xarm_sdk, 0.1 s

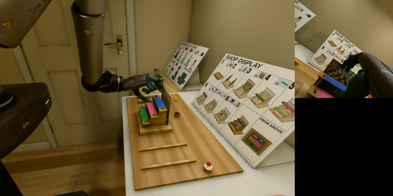R 513 171 135, 66 2 -75, 75 0 66, 55, tips 15 12 125, 23 82 126, 6 82 125, -9 40 66, -22 39 59. Base. Camera 388 -365 392, 17 88 -45, 98 -19 0
arm.set_servo_cartesian([512.5, 171.4, 135.3, 138.6, -0.8, 90.9])
arm.set_gripper_position(486)
arm.move_thumb(14.8, 12.1, 124.8)
arm.move_index(23.5, 81.8, 125.6)
arm.move_middle(6.0, 82.0, 125.1)
arm.move_ring(-9.5, 40.2, 65.9)
arm.move_little(-21.5, 39.2, 59.3)
base.move(0.0, 0.0, 0.0)

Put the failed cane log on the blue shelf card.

arm.set_servo_cartesian([506.8, 211.1, 148.5, 144.3, 0.0, 98.5])
arm.set_gripper_position(490)
arm.move_thumb(14.9, 11.7, 124.8)
arm.move_index(23.4, 82.0, 125.6)
arm.move_middle(6.0, 82.1, 125.0)
arm.move_ring(-9.5, 40.2, 66.1)
arm.move_little(-21.2, 39.2, 58.5)
base.move(-0.1, 0.0, 0.0)
